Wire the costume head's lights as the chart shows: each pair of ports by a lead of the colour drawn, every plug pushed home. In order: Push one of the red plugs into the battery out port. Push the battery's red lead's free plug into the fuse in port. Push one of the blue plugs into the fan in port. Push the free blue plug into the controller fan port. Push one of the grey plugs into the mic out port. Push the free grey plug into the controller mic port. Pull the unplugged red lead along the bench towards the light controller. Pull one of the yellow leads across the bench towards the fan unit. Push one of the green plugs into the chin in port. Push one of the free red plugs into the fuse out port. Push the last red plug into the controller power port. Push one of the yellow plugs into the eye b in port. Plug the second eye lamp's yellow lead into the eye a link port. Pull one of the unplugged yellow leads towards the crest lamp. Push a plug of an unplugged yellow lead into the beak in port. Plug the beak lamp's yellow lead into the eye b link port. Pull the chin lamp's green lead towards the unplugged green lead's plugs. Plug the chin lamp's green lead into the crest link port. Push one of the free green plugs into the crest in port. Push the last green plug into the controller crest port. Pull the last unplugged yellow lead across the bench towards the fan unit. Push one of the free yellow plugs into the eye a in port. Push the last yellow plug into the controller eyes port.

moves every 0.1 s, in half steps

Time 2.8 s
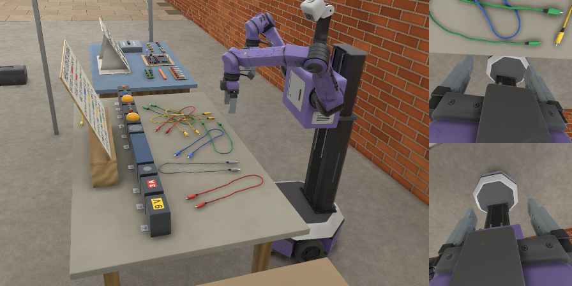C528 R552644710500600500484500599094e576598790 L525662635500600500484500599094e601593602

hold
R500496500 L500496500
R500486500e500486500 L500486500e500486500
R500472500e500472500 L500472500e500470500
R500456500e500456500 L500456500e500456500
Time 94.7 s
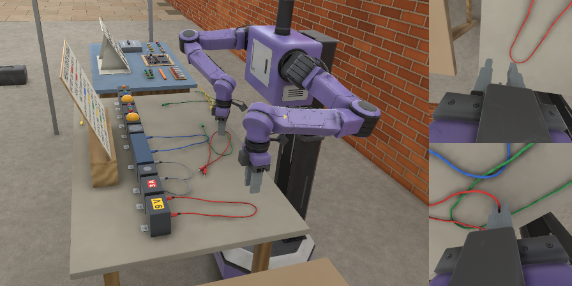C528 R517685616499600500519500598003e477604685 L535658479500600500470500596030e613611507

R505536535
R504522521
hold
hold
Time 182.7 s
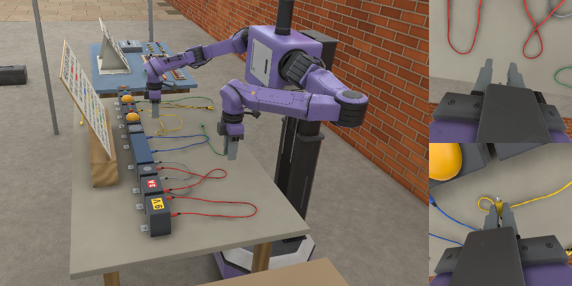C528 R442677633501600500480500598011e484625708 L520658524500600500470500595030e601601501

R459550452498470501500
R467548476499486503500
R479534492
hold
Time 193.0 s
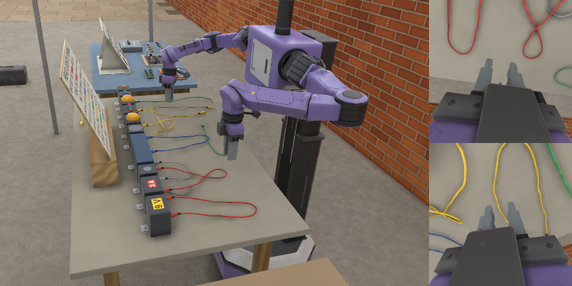C528 R454673677498600500514500599027e506615746 L520658524500600500470500595030e601601501

R548500529500386504500
R548502529500386504500
R550502528498386504500
R553502529498386504500
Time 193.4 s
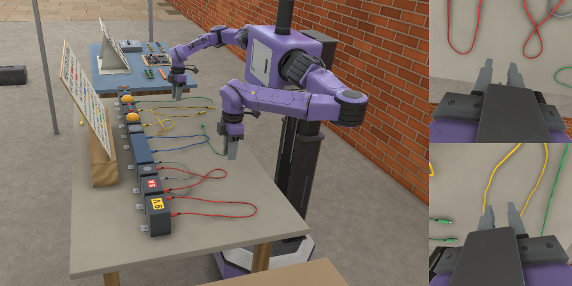C528 R464673683495600497441500581027e514608753 L520658524500600500470500595030e601601501

R553502529497386502500
R553500529497386502500
R553500529496386500500
R553502529496386500500
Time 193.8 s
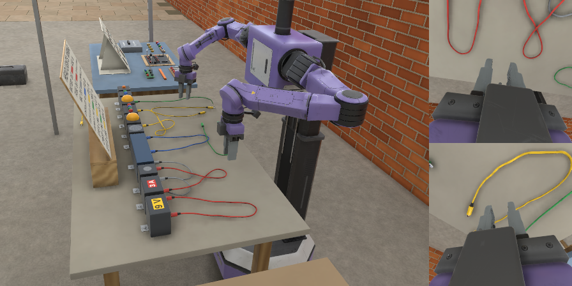C528 R472673687497600493406500533027e523599758 L520658524500600500470500595030e601601501

R553502529496386500503
R554502531495386499500
R554500531495384499500e537458508
R554502531495384496500
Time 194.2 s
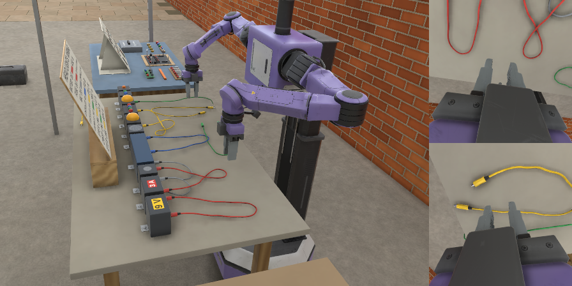C528 R481674692503599490406500466030e531592760 L520658524500600500470500595030e601601501

R555502532495384496500
R553502533497386495500
R553500533497388495500
R546500533500392496500
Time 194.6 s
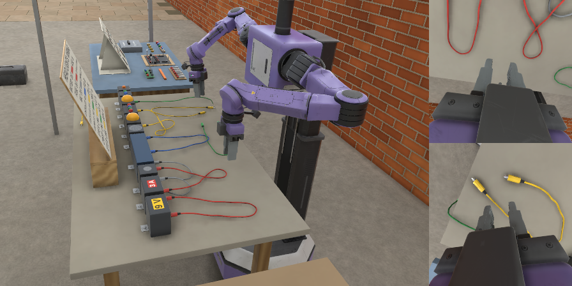C528 R492674699513599494457500410030e536587761 L520658524500600500470500595030e601601501

R540502532500400496500
R533502524501422497500e513484499
R528502516501446497500
R519500507501470497500
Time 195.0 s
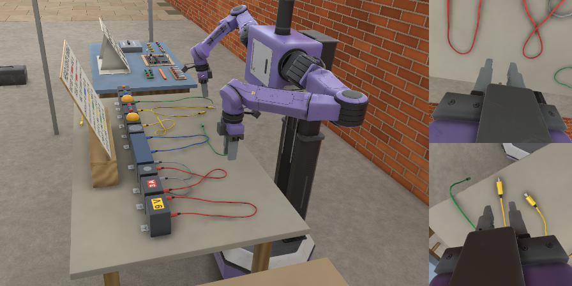C528 R498674703516599500503500400030e539585761 L520658524500600500470500595030e601601501

hold
hold
hold
hold
R500502500 L500502500
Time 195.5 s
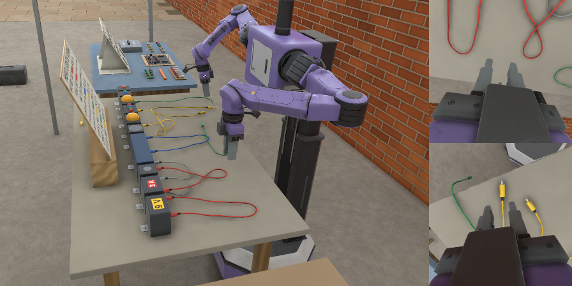C528 R499674704517599502513500401030e539585761 L520658524500600500470500595030e601601501

Re496492500 Le497484499
Re488484500 Le497472499
Re484478500 Le497462499
Re481476500 Le495460499
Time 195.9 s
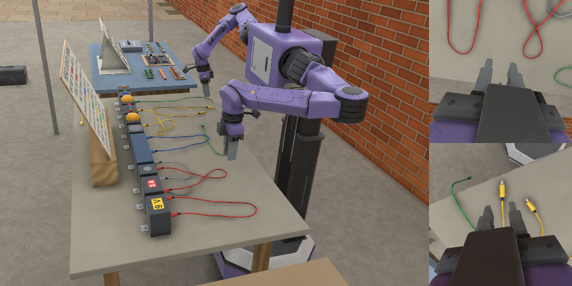C528 R499674704517598502512500401030e537583761 L520658524500600500470500595030e600598501

Re481476500 Le495458499
Re483476499 Le495458499
Re484478500 Le495460499
R500498500e486480499 L500498500e492460498
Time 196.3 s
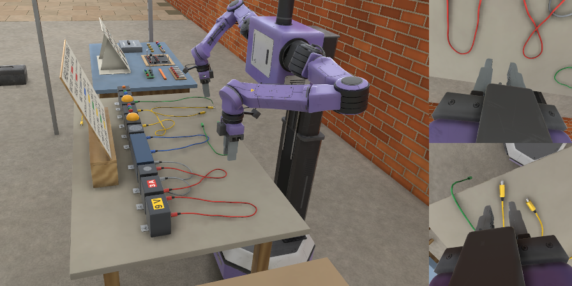C528 R499674704517598502512500401030e534579761 L520659524500600500470500595030e599590501

Re488482500 Le495468499
Re493488500 Le496478500
hold
hold
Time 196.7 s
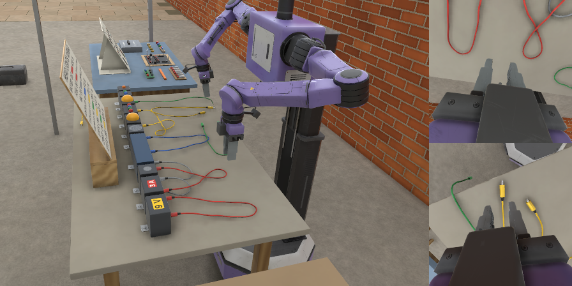C528 R499674704517598502512500401030e532576760 L520658524500600500470500595030e598586500

hold
R512498497
R525498494
R533498492
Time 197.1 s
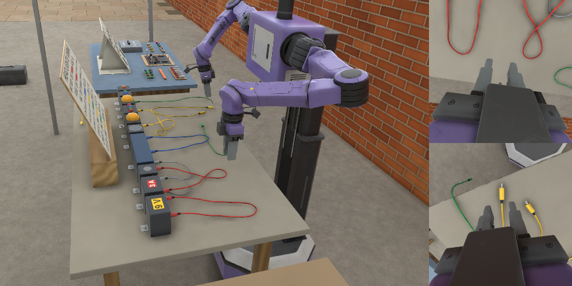C528 R502674703517599502512500401030e533576760 L520658524500600500470500595030e599586500

R528498492
R518500496
hold
hold
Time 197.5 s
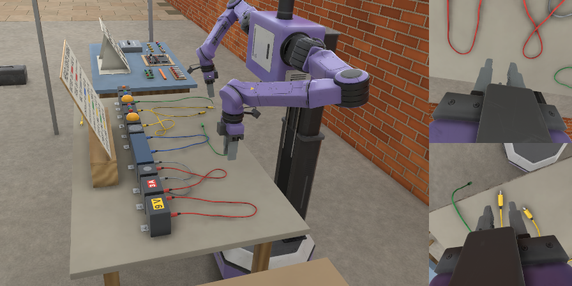C528 R505674702517599502512500401030e534575761 L520658524500600500470500595030e599586500

hold
R498518501500508500500
R497540502500516500500
R494564501500522500500
R494576501500522500500
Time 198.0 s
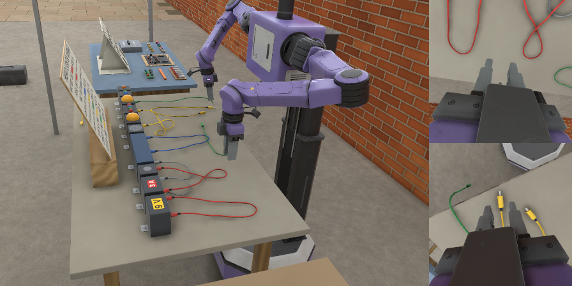C528 R504680703517598501505500400030e532578760 L520658524500600500470500595030e599586500

R496568500
R498552501498508501500
R500532500
R500518500
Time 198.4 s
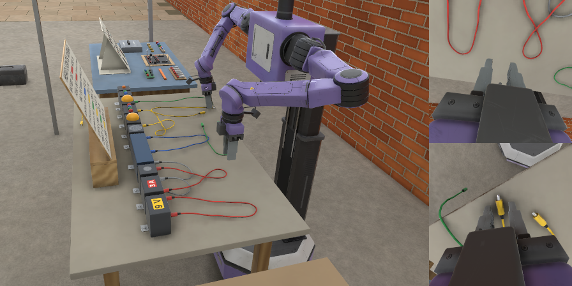C528 R504690703517598499498500400030e528584760 L520658524500600500470500595030e599586501

hold
R500502500500500500470
hold
hold
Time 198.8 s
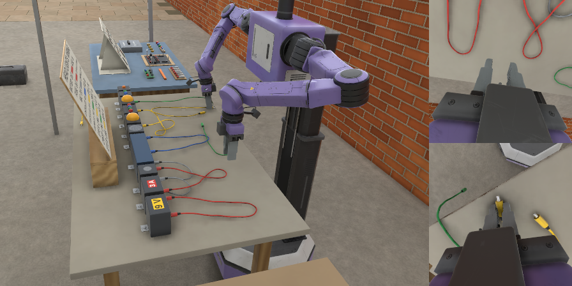C528 R504691703517599499498499400011e528584759 L520658524500600500470500595030e599586500

hold
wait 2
R500494500
R500472500
R497444502500502500500
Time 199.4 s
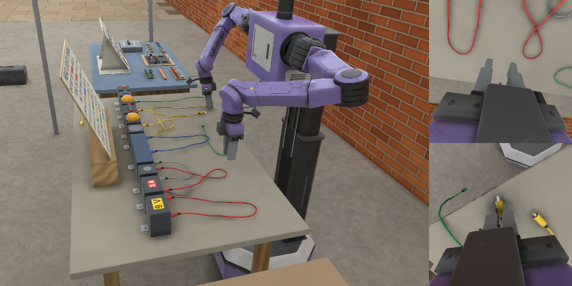C528 R504688703517599499498499400011e528583760 L520658524500600500470500595030e599586500

R483420503500516500500
R465414505500534500500
R438436505500558500500
R416466509499576498500
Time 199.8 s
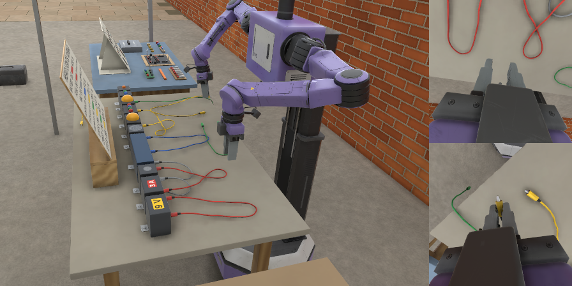C528 R499676703516599496481499402011e533577761 L520658524500600500470500595030e598586500

R403490510499588498500
R399498510500592500500
R397500509500594500500
R399500510500594500500
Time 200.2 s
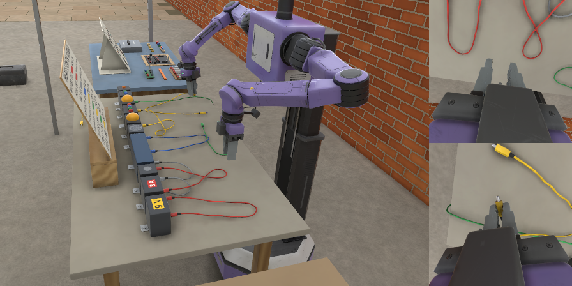C528 R481675705513598488432500426011e530580760 L520658524500600500470500595030e599586500

R397498511500594500500
R397500511501592502500
R395500512501592502500
R398500513501592502500
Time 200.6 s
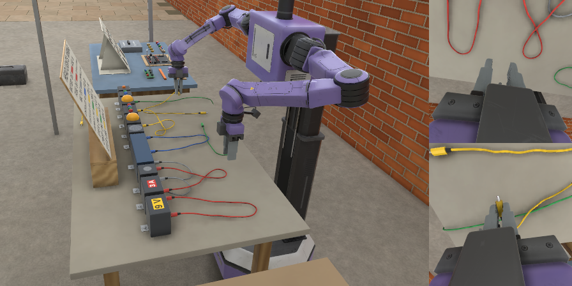C528 R461675707503598483402500481011e524585758 L520658524500600500470500595030e599586501

R396498514500594500500
R398498513500594500500e464534480
R396500514500594500500e463540478
R399502515500592500500
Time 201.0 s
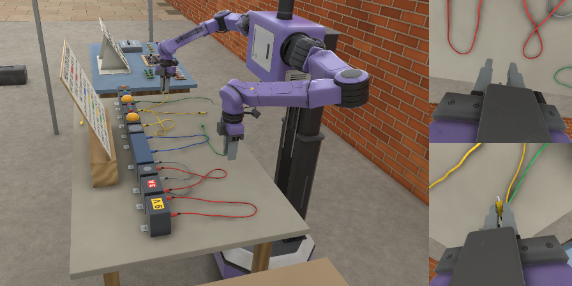C528 R445675709495598483405501530011e517591755 L520658524500600500470500595030e599586501

R397500516501592502500
R398500517503592501500
R400500516503592501500
R402506515500588500500
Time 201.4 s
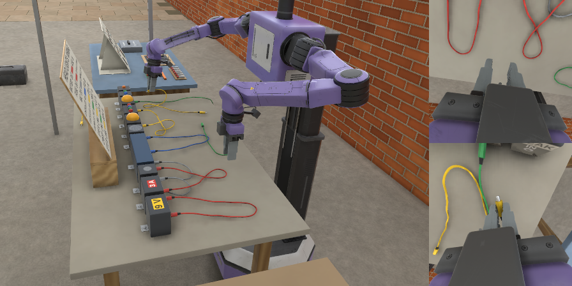C528 R425675713487599490441501581011e509598749 L520658524500600500470500595030e599586501

R409520508501574502500
R419536502501556502500e446540439
R440544497503532501500
R459542494
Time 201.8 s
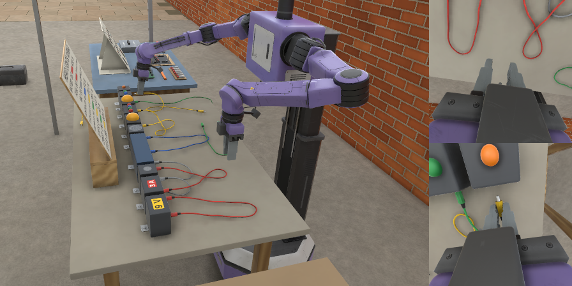C528 R412681713485599494469501595011e499604738 L520658524500600500470500595030e599586501

R479528496501504502500
R492514498
hold
hold
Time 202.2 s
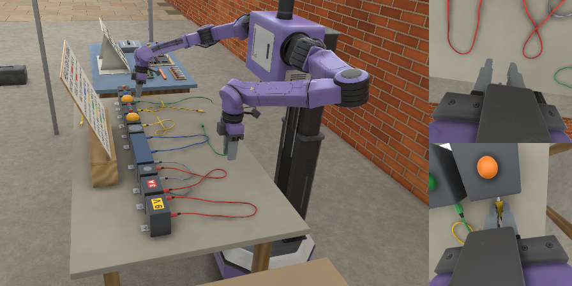C528 R410683713484599495470500595011e497606735 L520658524500600500470500595030e599586500

hold
L500500500
hold
hold
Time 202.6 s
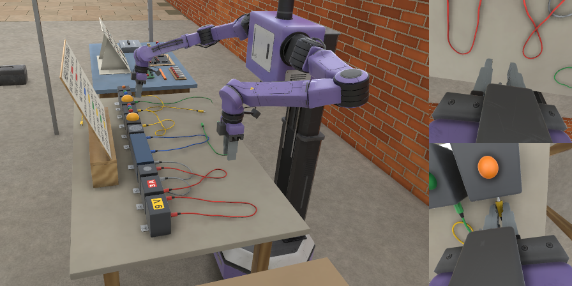C528 R410684713484599495470500595011e497606735 L520658524500600500470500595030e599586500

hold
hold
hold
hold
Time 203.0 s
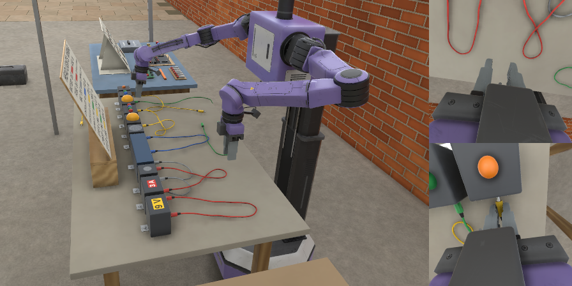C528 R410684713484599495470500595011e497606735 L520658524500600500470500595030e599586501

hold
hold
hold
hold
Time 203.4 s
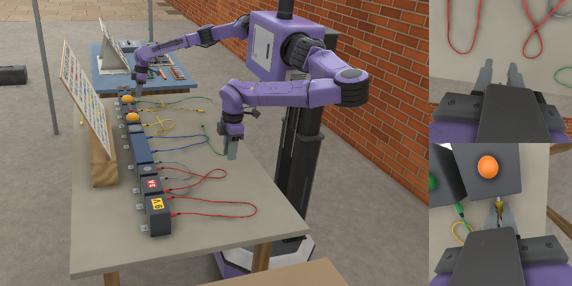C528 R410684713484599495470500595011e497606735 L520658524500600500470500595030e599586501

hold
hold
hold
hold
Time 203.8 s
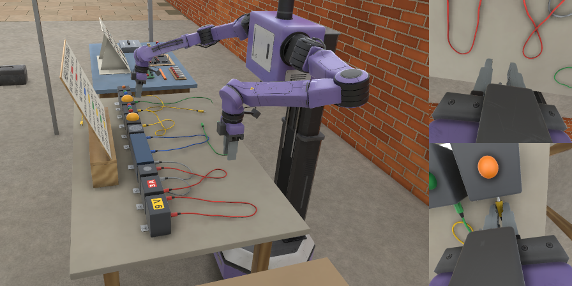C528 R410684713484599495470500595011e497606735 L520658524500600500470500595030e599586501

hold
hold
R496500500
R491502501499500503500
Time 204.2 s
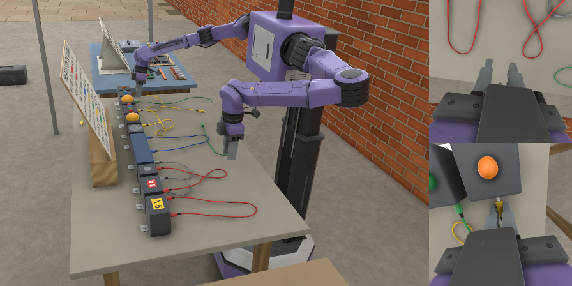C528 R410684713484599495470500595011e497606735 L520658524500600500470500595030e599586501

R486502499
R485500498
R482500494
R482500494
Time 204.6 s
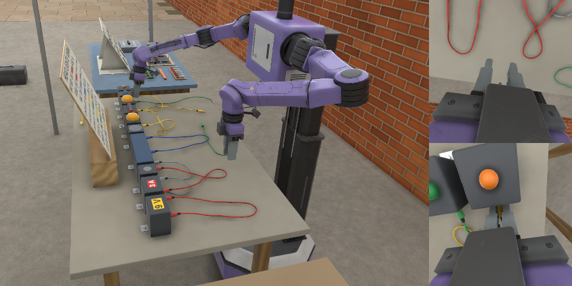C528 R407684712483598494470500595011e495606733 L520658524500600500470500595030e599586501

R482500494
R480500494
hold
hold
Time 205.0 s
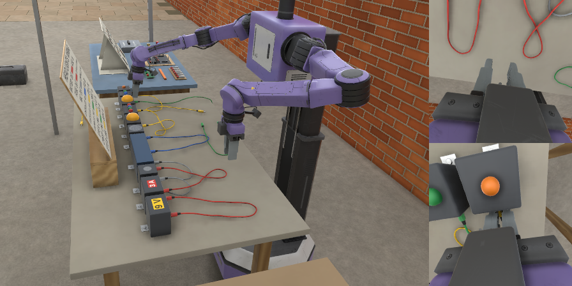C528 R406684712484599495470500595011e493607730 L520658524500600500470500595030e598586501

R487500498499502503500
R488500496
hold
R489500497
hold
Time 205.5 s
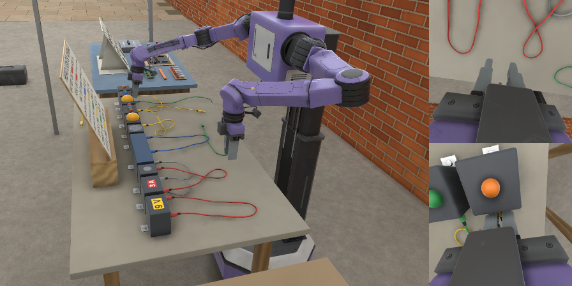C528 R406684712484599495470500595011e493607729 L520658524500600500470500595030e599586500

R486500497
R484500496
hold
hold
